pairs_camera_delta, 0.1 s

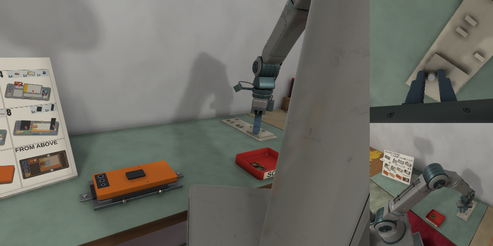R 263 23 848, -4 94 33, 39 -29 87, 20. Base. Camera 325, 5 -94 -34

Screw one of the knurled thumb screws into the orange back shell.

rotation rx=+0.5 ry=+0.0 rz=+0.2 grip=-12 | base forward=+0 left=+0 turn_left=+0.0
